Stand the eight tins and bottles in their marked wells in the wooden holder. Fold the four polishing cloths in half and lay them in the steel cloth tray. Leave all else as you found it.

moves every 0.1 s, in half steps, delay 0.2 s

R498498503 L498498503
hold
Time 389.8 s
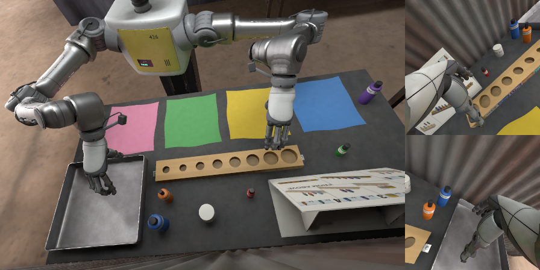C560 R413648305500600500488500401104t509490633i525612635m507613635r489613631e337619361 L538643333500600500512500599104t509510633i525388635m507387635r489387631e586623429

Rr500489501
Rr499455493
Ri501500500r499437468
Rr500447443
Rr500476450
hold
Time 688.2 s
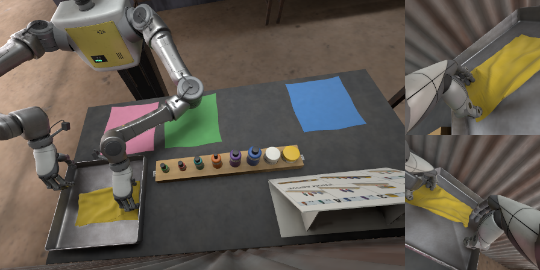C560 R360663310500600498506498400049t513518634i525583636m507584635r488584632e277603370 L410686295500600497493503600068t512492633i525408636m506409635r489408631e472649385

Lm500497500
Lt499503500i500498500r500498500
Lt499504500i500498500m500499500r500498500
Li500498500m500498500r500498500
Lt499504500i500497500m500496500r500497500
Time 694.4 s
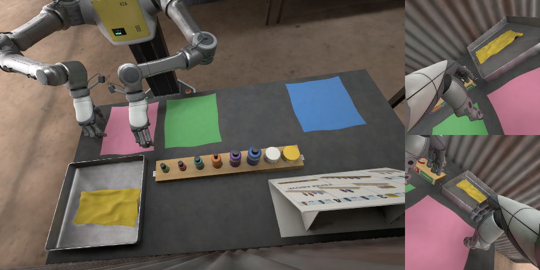C560 R378664360500600499509499400049t513518634i525583636m507584635r488584632e294603419 L426664349500600498491502600083t511498634i525399636m506399635r488399631e487637435

hold
hold
hold
hold
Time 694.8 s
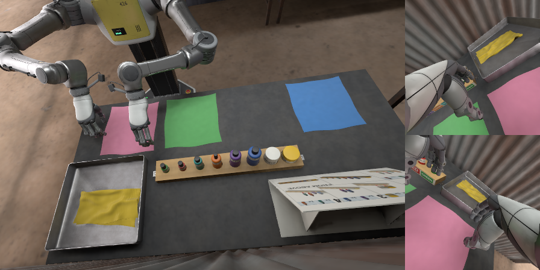C560 R378663361500600498509498400049t513518634i525583636m507584635r488584632e294603419 L426664350500600498491502600083t511498634i525399636m506399635r488399631e487637435

R499498504 L499498504t500501500i500499500m500501501r500501500
R498500506t500499500i500501500m500501500r500501500 L499500509
R494506508t500498500i500502500r500502500 L497506515t500496500i500502500m500502500r500503500
R490514515t500498500i500502500m500502500r500502500 L493514524t500500499i500501500m500501500r500502500
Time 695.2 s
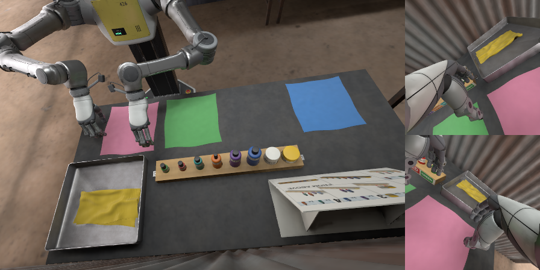C560 R378663361500600498509498400049t513518634i525583636m507584635r488584632e294603419 L425664350500600498491502600083t511499634i525399636m506399635r488399631e487637435

R485520521500502500500m500501500 L489520534500502500500t500497500i500503500m500504500r500504500
R484524523t500498500i500502500m500502500r500502500 L487522540t500497500i500504500
R483524525 L487524542500502500500t501495500m500505500r500503500
R483524525500502500500t500497500i500503500m500503500r500503500 L486524541500502500500i500504500r500502500
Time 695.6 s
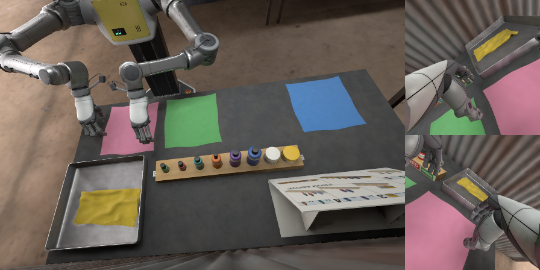C560 R375667364500600498508498400053t513516634i525585636m507585635r488586632e292604419 L424668356500600498492502600079t511497634i525401636m506402636r488403631e489640436

R483524525t500499500i500501500m500501500r500501500 L486526541t500497500i500501500m500501500r500503500
R483526525500502500500t500497500i500502500m500502500r500502500 L486524541500502500500t500491500i500505500m500503499
R486526524t500499500 L487524542t500497500i500502500m500503500r500503500
R486524524t500497500i500503500m500503500r500503500 L487524542500502500500i500504500m500503500
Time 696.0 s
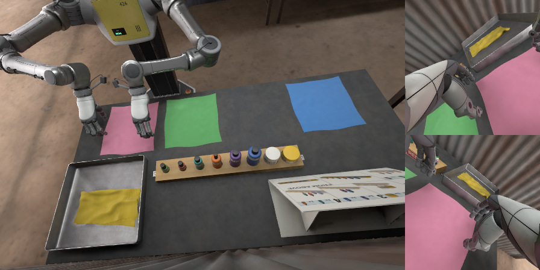C560 R372672368500600498507498400058t513514634i525588636m507588635r488588632e288606421 L421672363500600497493503600071t512492634i525405636m506406636r489406631e491645439

R484524523500502500500 L487526542t500497500m500502500e506514509
R485526521 L488524535502502501500t500501500m500501500e504514508
R487526518 L489524529
R492526511 L493526520
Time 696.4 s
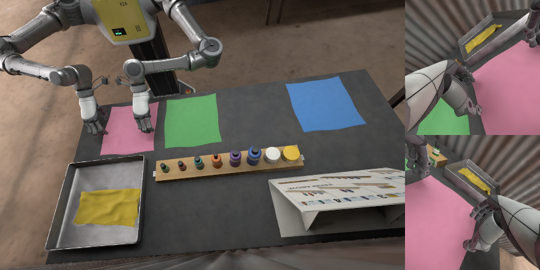C560 R368679373500600498505498400063t512512634i525590636m507590635r488591632e284609422 L418679373500600497494503600062t512487634i525409636m506409635r489408631e493650442

R497524508 L498524510500502500500
R499520504 L499522504
R500518503 L500518503
R500514503 L499512502
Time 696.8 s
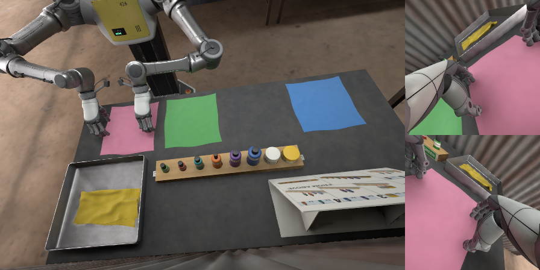C560 R367685375500600498505498400063t512511634i525591636m507591635r488591632e283612422 L417684376500600497495503600063t512489634i525409636m506410635r489408631e494653444

R500508503 L499508502
R499504502 L500506503
R499502502
L500502503
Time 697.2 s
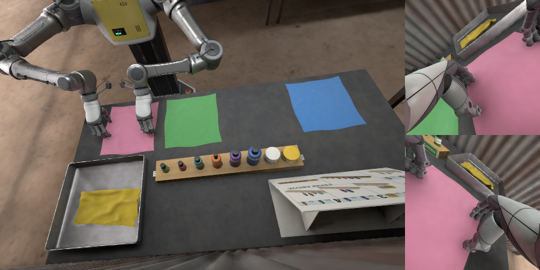C560 R367687375500600498505498400064t512511634i525591636m507591635r488591632e283614422 L417687376500600498495502600063t512489634i525409636m506410635r489408631e493655444

hold
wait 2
R502500501497500500500t500502500i500499500m500498500r500498500 Lt500499500i500501500m500502500r500502500
Rt501506500i500495500m500495500r500495500 Lt501495500i500505500m500505500r500505500
Rt502509500i500492500m500492500r500492500 Lt501492500i500508500m500509500r500508500
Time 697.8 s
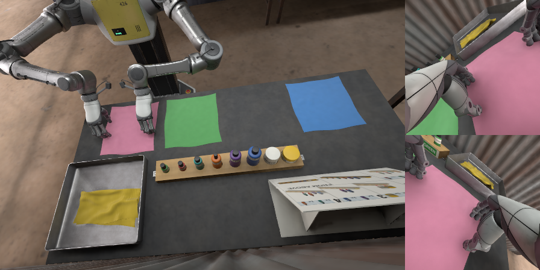C560 R367687375500600498505498400063t512511634i525591636m507591635r488591632e283614422 L417687376500600498495502600063t512488634i525409636m506410635r489408631e493656445

Rt502512500i500490500m500490500r500490500 Lt502488500i500510500m500511500r500510500
Rt502512500i500489500m500489500r500489500 L500500500i500511500m500512500r500511500
Rt500502500i500496500m500493500r500495500 Lt502489500m500505500r500510500
R498502499t500507499i500496499m500499500r500495500 Lt502490500i500506500m500505500r500505500
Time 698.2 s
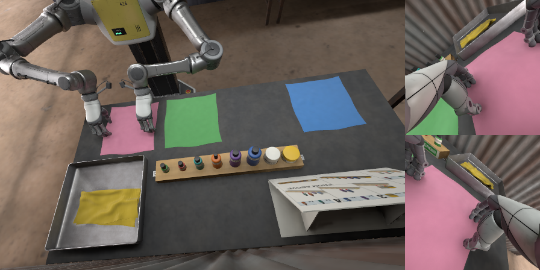C560 R367687376500600498505498400049t513516634i525581636m507581635r488581632e283614422 L417687377500600498495502600049t513484634i525419636m506419636r489418631e493656445

Rt500500499i500498500m500499500r500498500 Lt500497499m500502499r500505500
Rt500501500i500498500r500496500 Lt501490498i500506499m500505499r500506500
Rt500508499i500497499m500497499r500495500 Lt501484496i499510497m500507498r500507500
Rt501516498i499493498m500496499 Lt501483497i499510498r500504500
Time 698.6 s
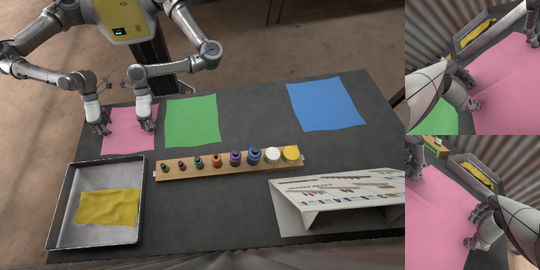C560 R367687376500600498505498400044t513516634i525576635m507576635r488575632e283614422 L417687377500600498495502600036t514478634i525426636m506425635r489427631e493656444

Rt502520497i499491498m500495499 Lt500488497i499507498m500505499r500503500
Rt501518497m500495499r500498500 Lt499494499i500504499m500504500r500503500
Rt499496502i501504502m500501501r500502500 Lt499500500i500501500r500504500
Rt499494502i501506502m500502501 Lt498504502i501499501
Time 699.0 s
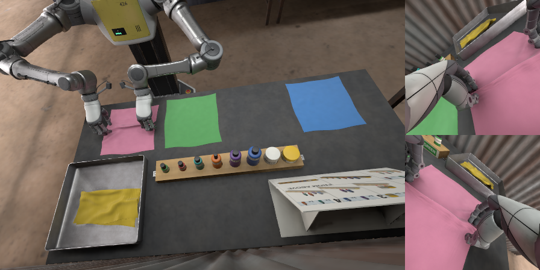C560 R367688375500600498505498400023t515530632i524568633m507571634r488571632e283614422 L417688376500600498495502600010t517461631i524437633m506432633r489433631e493656445

Rt499494502i501504501m500502501r500502500 Lt498505502m500501501r500503500
Rt500503500i500496499m500498500r500497500 Lt498505502i500499501r500503500
Rt500509498i499492498m500496499r500494500 Lt499504501i500499501
Rt500508498 Lt499503501r500502500
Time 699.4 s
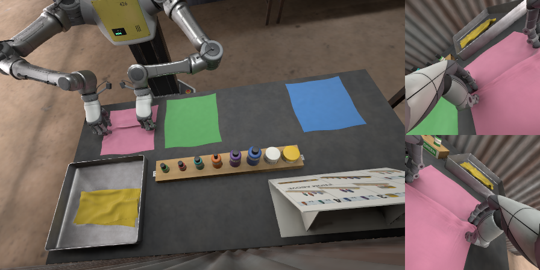C560 R367687375500600497505497400026t515530633i525572635m507572635r488572632e283614422 L417688376500600498495502600012t516464632i525437634m506435634r489437631e493656445

Rt500505499i500497500r500496500
Rt499499501i500501501m500499501r500497500 Lt499502501r500501500
Rt499496501m500500501 Lr500501500
Rm500499501r500498500
Rt499497501r500498500 Li500500501m500501501r500501500
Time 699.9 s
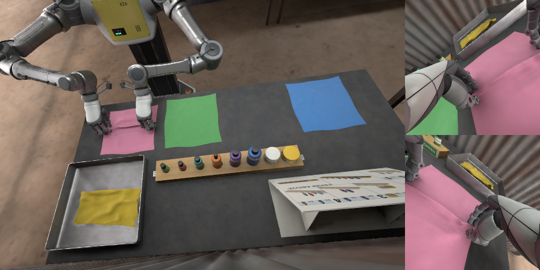C560 R367688375500600497505497400015t516537632i524566634m507569635r488565632e283614422 L417688376500600498495502600015t516467633i524436635m506435635r489440631e493656445

hold
Rt499498501 Li500501500m500501500r500501500
Rt500502500i500498500m500498500 Lt500497499i500504499m500503499r500501500
Rt500507498i500495499m500497499 Lt501491498i500506498m500504499r500501500
Rt501513496i499492498m500495498r500499500 Lt501485496i499509497m500506498r500501500
Rt501513496i499493498m500495498 Lt501486496
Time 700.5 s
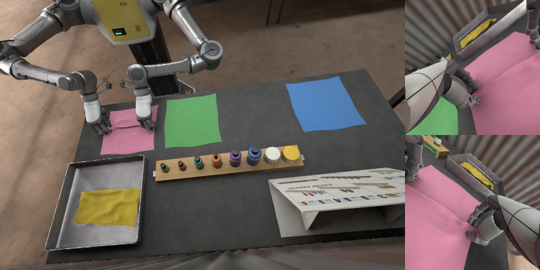C560 R367687375500600497505497400015t516535633i524565635m507568635r488563632e283614422 L417688376500600498495502600013t516466633i524438635m506437635r489441631e493656445

Rt500508498i500495499r500498500 Lt500491497i499505499m500504499r500502500
Rt499505499m500497500 Lt500491497i499506498
Rt499505499i500495499r500498500 Lt500492497m500504499r500502500
Rt499506498m499497499r500498500 Lt500491497m500505498
Rt500507498i499494498m499496499r500497500 Lt500491497i499507497r500501500
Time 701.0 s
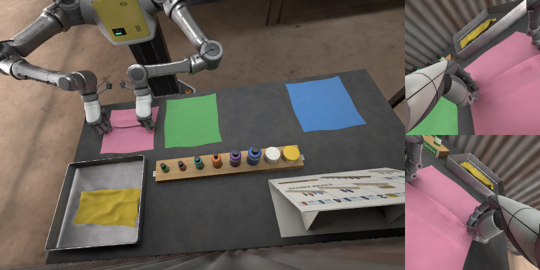C560 R367688375500600497505497400000t518545631i524560634m507562634r488561632e283614422 L417688376500600497495503600001t517458632i524442634m506439635r489443631e493656445

Rt500507498i499493498 Lt500491497
Rt500507498 Lt500491497r500501500
Rt500508497m500497499r500499500 Lt500491497
R500498503t500509497i499492497m500496499r500499500 Lt500491497
R500496503t500509497 L500498503t500491497
R499494502t500509497r500499500 L500496503t500491497
R499492502t500509497r500499500 L500492503t500491497
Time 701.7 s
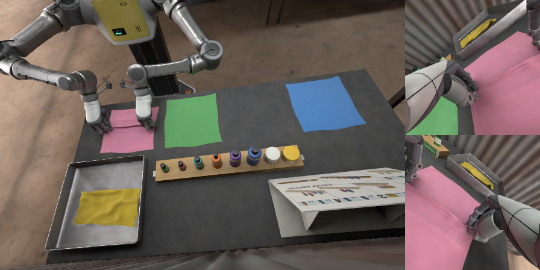C560 R367688375500600497505497400000t518544632i525560635m506561634r488557632e283614422 L417688376500600497495503600001t517457632i524441634m507440635r489445631e493656445

R500492503t500509497 L499492502t500491497
R500492503t500509497 L499492502t500491497i499508497
R500492500t500510496m500496498 L500490503t500491497
R500490500t500510496i498491497r500499500 L500488503t500491497
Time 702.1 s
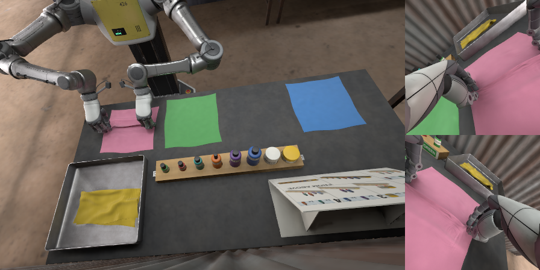C560 R367686375500600497505497400000t518545632i525560635m506560635r488556632e283613422 L417687376500600498495502600000t518457632i524441634m507440635r489445631e494655444

R500488503t500510496 L499486502t500491497m500505498
R499486504t500510497 L500486500t500491497
R500484503t500510497m500496499 L500484500t500491497
R499486502t500510497 L500486503t500490497r500501500
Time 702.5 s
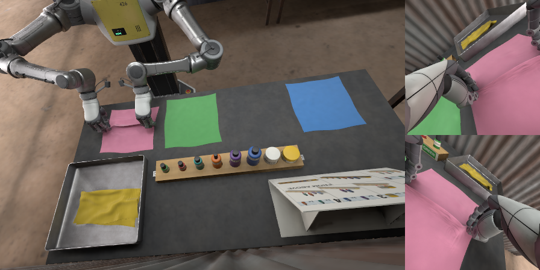C560 R367685375500600497505497400000t518544632i525560635m506560634r488555632e283612422 L417685376500600498495502600000t517457632i524441634m507441635r489445631e493654444

R499488502t500510496 L500488503t500490497i499509497
R500490503t500511496i498490497m500495498r500499500 L500490503t500490497
Rt500511496 Lt500490496m499505498
R500496500t501511496 Lt500490496r500501500
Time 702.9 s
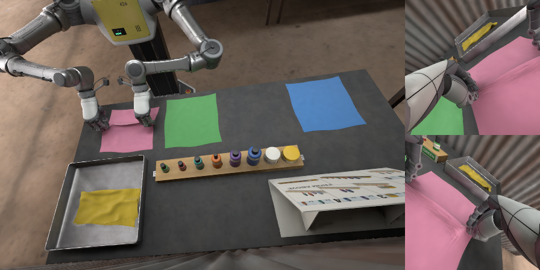C560 R367682375500600497505497400000t518545633i525560635m506560635r488555632e283611423 L417682376500600497495502600000t517457632i524441635m507441635r489446631e493653443

Rt501512495i499490496m500495498r500499500 Lt500489496i498509497
Rt501512495 Lt500489496
Rt501512495 Lt500489496m500505498
Rt501512495 Lt501488496
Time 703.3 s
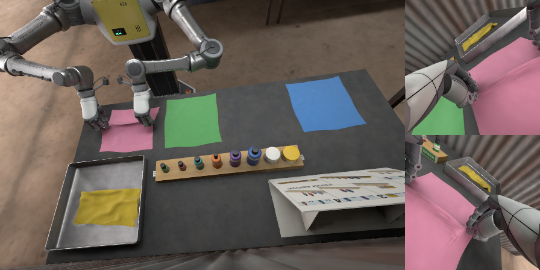C560 R367681375500600497505497400000t518544633i525559635m507559635r488554632e283610423 L417681376500600498495502600000t517458632i525442635m506442635r489447631e493653443

Rt501512495 Lt501488496
Rt501512495 Lt501488496i499509497
Rt501513495 Lt501488496m500505498r500501500
Rt501513496 Lt501488496
Rt501513496 Lt501487496i498509496m499506498
Rt501513495 Lt501487496
Rt501513495i498490496 Lt501487495i498510496r500501500
Rt501513495m499495498r500499500 Lt501487495
Rt501513495 Lt501487495
Rt501513495 Lt501487495
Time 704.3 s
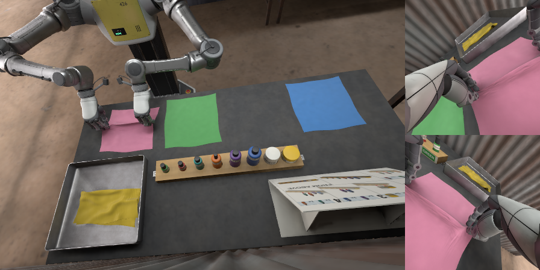C560 R367681375500600497505497400000t518544633i525559635m507559635r488553632e283610423 L417682376500600498495502600000t517458633i526443635m506442636r489448631e493653443

Rt501513496 Lt501487495
Rt501513496 Lt501486495
Rt501513495 Lt501486495
Rt501513495m500494498 Lt501486495
Rt501513495 Lt501486495
R500496503t501513495 L499496502t501486495
R500494503t501514494i497489496r500499500 L499492502t501486495
R500488503t501514494 L499488502t501486495
R500482503t501514494 L499484502t501486495
R500478503t501514495 L499478502t501486495
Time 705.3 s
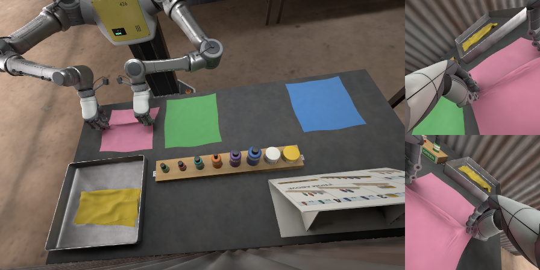C560 R367681375500600497505497400000t518544633i525558635m506558636r488553632e283610423 L417681376500600498495502600000t517458633i526443635m506443635r489449631e493652443

R500476503t501514495 L499474502t501486495
R502472501t501514495 L499470502t501486495
R502468501t501514495 L500468503t501486495e499478492
R500466503t501514495 L500466503t501486495e499478492
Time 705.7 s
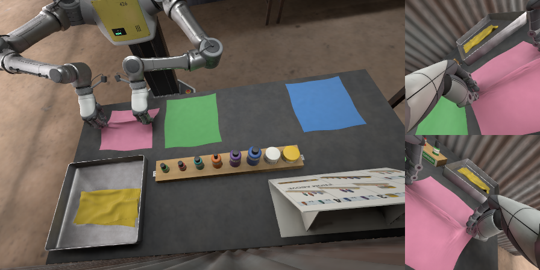C560 R367677375500600497505497400000t518544633i524558635m506557636r488552632e282608423 L417677376500600498495502600000t517458633i526443635m506443635r489449631e493650442

R500464503t501514495 L499464502t501486495e495478489
R500462503t501514495 L499462502t501486495
R502460501t501514494 L500460503t501486495
R500460503t501514494 L500460503t501486495
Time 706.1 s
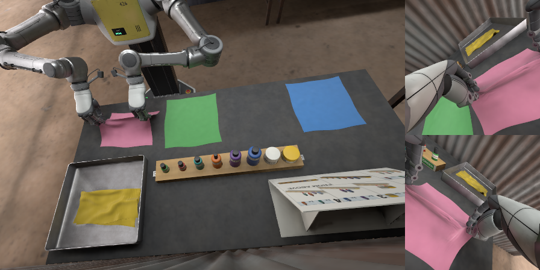C560 R367670375500600497505497400000t518544633i524558635m506557636r488552632e282604424 L416670376500600497495503600000t517458633i526443635m506443635r489449631e493646440

R500460503t501514494 L500460503t501486495
R499460502t501514495 L499460502t501486495
R499462502t501514495 L499460502t501486495
R500460503t501514495 L500460503t501486495
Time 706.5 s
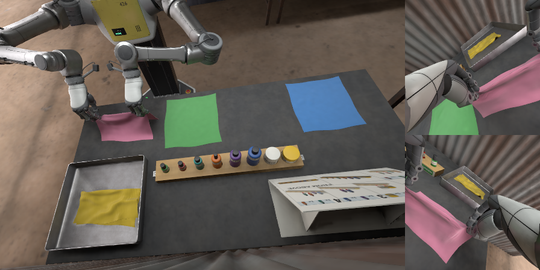C560 R368662375500600497505497400000t518544633i524558635m506557636r488552632e282600425 L417662376500600497495503600000t517458633i526443635m506443635r489449631e492641439

R500460503t501514495 L500460503t501486495
R500460503t501514494 L500460503t501486495
R500460503t501514494 L499460502t501486495
R500460500t501514494 L499460502t501486495
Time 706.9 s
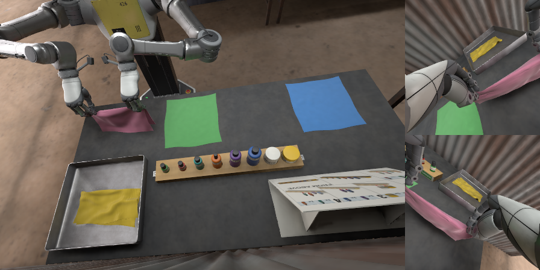C560 R367653375500600497505497400000t518544633i524558635m506557636r488552632e282596426 L416654376500600497495503600000t517458633i526443635m506443635r489449631e492637437

R499462502t501514495 L499460502t501486495
R500464503t501514495 L500464503t501486495e501464496
R500470503t501514495 L500470503t501486495e504462498
R500478503t501514495 L500476503t501486495e501470498
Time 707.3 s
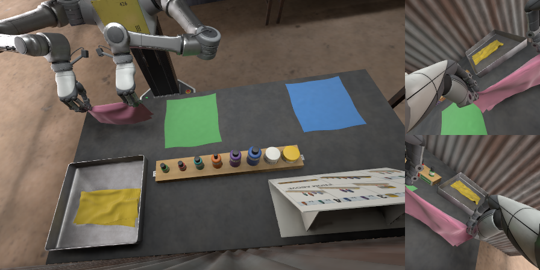C560 R367645375500600497505497400000t518544633i524558635m506557635r488552632e282592427 L416645376500600497495502600000t517458633i526444635m506443635r489449631e491632435

R499484502t501514495 L502484501t501486495e504476501
Rt501514494 Lt501486495e504482501
Rt501514494 L500498503t501486495
Rt501514494 Lt501486495
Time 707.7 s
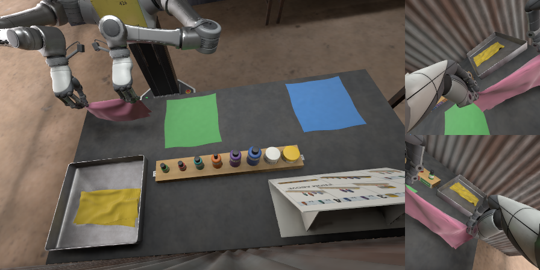C560 R367640375500600497505497400000t518544633i524558635m506557636r488552632e282589427 L416640376500600497495503600000t517458633i526444635m506443635r489449631e492624435

Rt501514495 Lt501486495
Rt501514495 Lt501486495
R500498503t501514495 Lt501487495
Rt501514495 Lt501487495
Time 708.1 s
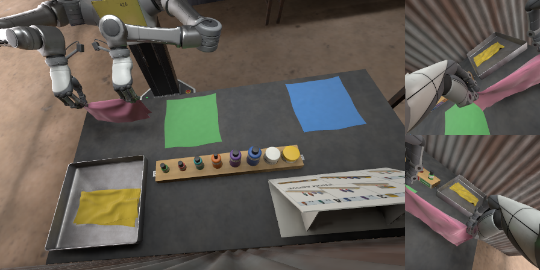C560 R367640375500600497505497400000t518544633i524558635m506557635r488552632e282590428 L417640376500600498495502600000t517458633i526444635m506443635r489449631e492623436

Rt501514494 Lt501486495
Rt501514494 Lt501486495
Rt501514494 Lt501486495
Rt501514495 Lt501486495
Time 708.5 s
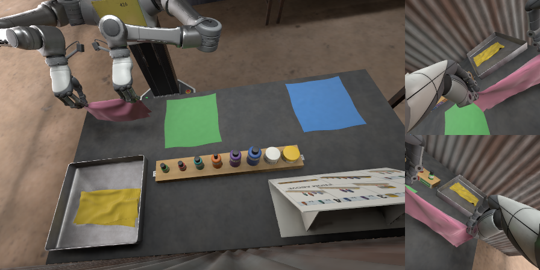C560 R367640375500600497505497400000t518544633i524558635m506557636r488552632e282590427 L417640376500600498495502600000t517458633i526444635m506443635r489449631e492623436

Rt501514495 Lt501486495
Rt501514495 Lt501486495
Rt501514495 Lt501486495m500506497
Rt501514494 Lt501486495
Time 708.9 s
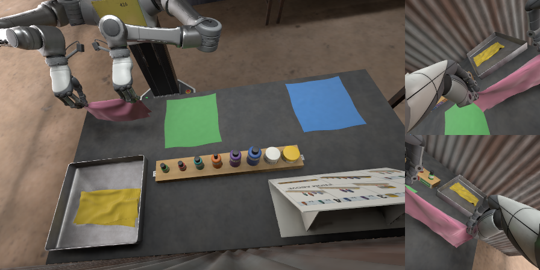C560 R367640375500600497505497400000t518544633i524558635m506557635r488552632e282590427 L417640376500600498495502600000t517458633i526444635m506443635r489449631e492623436

Rt501514494 Lt501486495
Rt501514494 Lt501486495
Rt501514495 Lt501486495
Rt501514495 Lt501486495 B501500500
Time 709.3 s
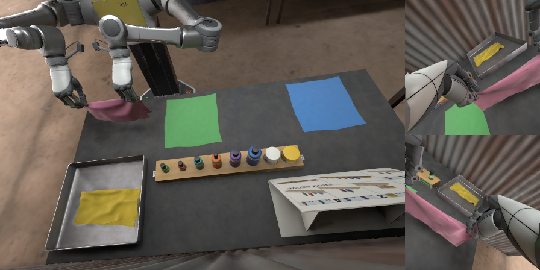C560 R367640375500600497505497400000t518544633i524558635m506557635r488552632e282590427 L417640376500600498495502600000t517458633i526443635m506443635r489449631e492623436

Rt501514495 Lt501486495 B507498500
Rt501514495 Lt501486495 B516494500
Rt501514494 Lt501486495 B526490499
Rt501514494 L496502495501500498500t501486495 B534487499
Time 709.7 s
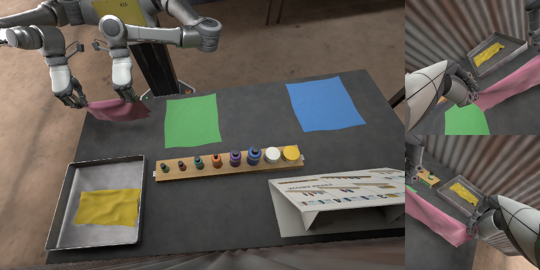C560 R367640375500600497505497400000t518544633i524558635m506557635r488552632e282590426 L417640376500600497495503600000t517458633i526443635m506443635r489449631e492623434

Rt501514494 Lt501486495 B541485499
Rt501514495 Lt501486495 B545484499
Rt501514495 Lt501486495 B547483499
Rt501514495 Lt501486495 B546483499
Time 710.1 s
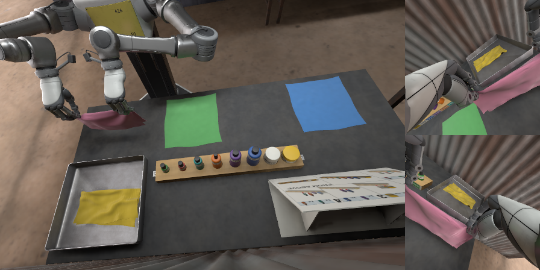C560 R363640360500600497505497400000t518544633i524558635m506557635r488552632e278590412 L412640361500600498496502600000t517458633i526443635m506443635r489449631e487623420

Rt501514495 Lt501486495 B543484499
Rt501514494 Lt501486495 B538486499
Rt501514494 Lt501486495 B530489499
Rt501514494 Lt501486495 B521492499
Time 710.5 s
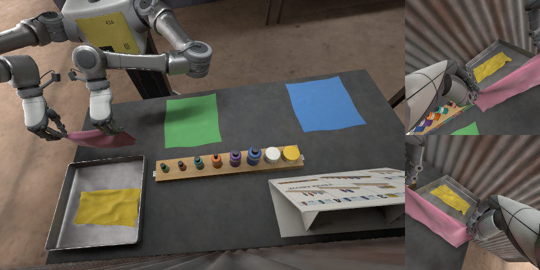C560 R356640339500600497505497400000t518544633i524558635m506557635r488552632e271590392 L405640340500600498496502600000t517458633i526443635m506443635r489449631e482623399

Rt501514495 L503496507t501486495 B511496500
Rt501514495 Lt501486495
Rt501514495 Lt501486495
Rt501514495 Lt501486495
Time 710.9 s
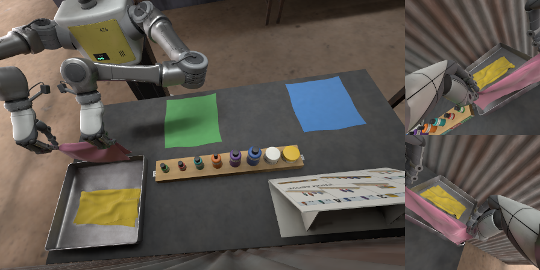C560 R353640329500600497505497400000t518544633i524558635m506557635r488552632e268590383 L402640330500600498496502600000t517458633i526443635m506443635r489449631e478623389

Rt501514494 Lt501486495
Rt501514494 Lt501486495
Rt501514494 Lt501486495
Rt501514495 Lt501486495
